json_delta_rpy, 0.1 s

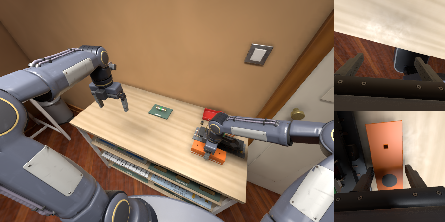R 430 -100 36, 0 0 -100, -98 19 0, 67. L 409 354 264, 0 0 -100, 0 -100 0, 110. Base. Camera 51 20 682, 67 17 -72, 25 -97 0

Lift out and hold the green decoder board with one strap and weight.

{"right": {"position": {"x": 2.3, "y": -1.9, "z": 17.3}, "grip": 0.51}}
